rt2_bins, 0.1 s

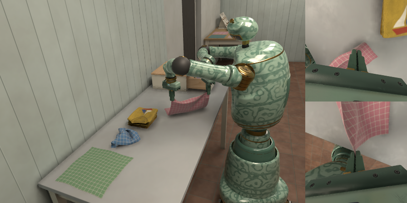R 308 13 927, -3 -2 -100, 62 -78 0, 2. L 504 165 927, 0 0 -100, 95 -31 0, 2. Base. Camera -20 1388 1558, 43 -79 -43, -89 -44 -9

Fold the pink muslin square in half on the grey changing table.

0 131 125 136 128 128 128 255 131 125 135 128 128 128 244 128 128 128
